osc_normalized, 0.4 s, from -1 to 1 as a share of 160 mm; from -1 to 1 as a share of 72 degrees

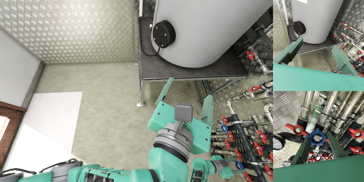R 415 -607 438, 49 -87 0, 69 39 -61, 52. L 426 -43 966, 97 -5 -23, -5 -100 0, 96. Base. Camera 255 28 1225, 38 19 -91, 45 -89 0

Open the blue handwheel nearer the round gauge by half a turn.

[-0.009, -0.004, -0.001, -0.206, 0.366, 0.000, 0.18, 0.000, 0.000, 0.000, 0.000, 0.000, 0.000, -0.85, 0.000, 0.000, 0.000]
